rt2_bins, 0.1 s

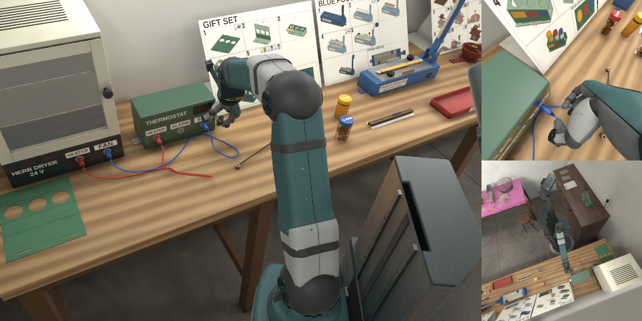R 301 -540 69, 62 7 -79, -66 -49 -56, 14, tips 17 26 106, 17 68 107, 6 43 74. Base. Camera 208 396 858, 0 -71 -70, -100 -6 6

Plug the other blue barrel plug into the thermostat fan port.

0 126 135 144 127 133 146 217 128 128 128 128 128 128 128 128 128 128 128 128
